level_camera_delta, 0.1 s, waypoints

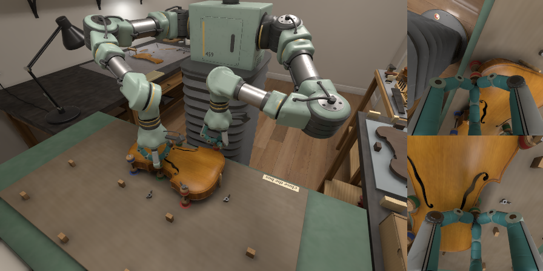R -152 476 465, 0 100 0, -73 0 -69, 8, tips 0 -12 132, 9 7 132, -10 8 129. L 49 475 552, 0 100 0, 43 0 -90, 5, tips 0 12 132, 6 -7 132, -7 -5 128. Base. Camera 1392, 0 62 78, 100 0 0

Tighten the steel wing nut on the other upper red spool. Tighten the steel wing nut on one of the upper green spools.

R499501502500555500492t500515489i482485481m508490493 L497501499500555500495t500484488i485517482m509507491 B500500500
